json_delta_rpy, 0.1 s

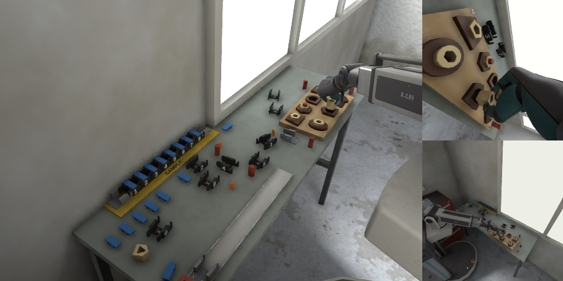R 599 -345 68, 2 -61 -79, 97 20 -14, 9, tips 16 27 122, 15 69 123, 7 33 70, -8 29 64, -17 31 56. Base. Camera -45 686 761, 64 -46 -62, -59 -81 0

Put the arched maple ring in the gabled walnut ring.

{"arm": {"position": {"x": 0.2, "y": 0.8, "z": 0.1}, "grip": 0.00}}
